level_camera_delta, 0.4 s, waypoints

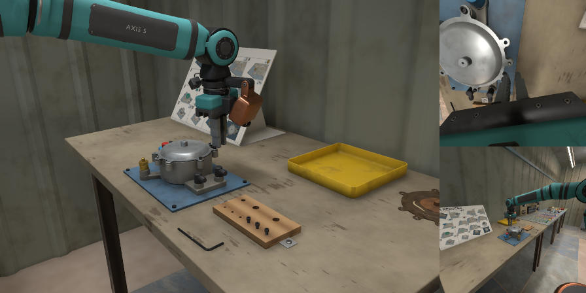R -15 300 876, 0 100 2, 58 -1 81, 12. Base. Camera 383, -2 34 94, 100 5 0

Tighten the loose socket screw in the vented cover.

R508500483498463499501 B500500500
